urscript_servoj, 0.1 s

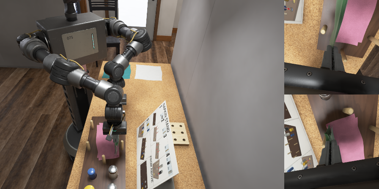R joints 95 -1 -123 44 -69 27 -4, 665 -127 160, 0 0 -100, -60 -80 0, 2. L joints 100 -3 -114 87 -66 11 144, 503 -5 161, 0 0 -100, -60 -80 0, 3. Torso joints 794. Base. Camera 1128 -414 934, -55 53 -65, 65 75 6
servoj([1.6622, -0.0212, -2.1457, 0.7764, -1.2126, 0.4705, -0.0696]) # right
rq_move(249) # right
servoj([1.7419, -0.0605, -1.9823, 1.5213, -1.1539, 0.1899, 2.5135]) # left
rq_move(249) # left
set_torso([0.794])
set_base([0.000, 0.000, 0.0000])

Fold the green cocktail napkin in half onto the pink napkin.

servoj([1.6617, -0.0236, -2.1482, 0.7718, -1.2122, 0.4728, -0.0710]) # right
rq_move(254) # right
servoj([1.7414, -0.0626, -1.9829, 1.5175, -1.1544, 0.1916, 2.5123]) # left
rq_move(255) # left
set_base([0.000, 0.000, -0.0005])
